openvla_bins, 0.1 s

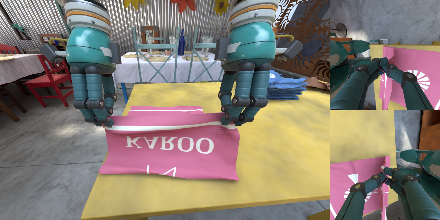R 130 14 214, -2 96 27, 0 27 -96, 0, tips 0 -6 145, 12 4 147, -12 1 147. L -120 17 218, -1 97 26, 2 -26 97, 0, tips 0 1 145, 12 -1 146, -12 -4 147. Base. Head 0 35. Camera 1058, 0 -82 -57

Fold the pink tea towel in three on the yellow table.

128 127 120 132 128 128 0 128 128 128 128 128 128 128 128 128 128 128 120 134 128 128 0 128 128 128 128 128 128 128 128 128 128 128 128 128 128
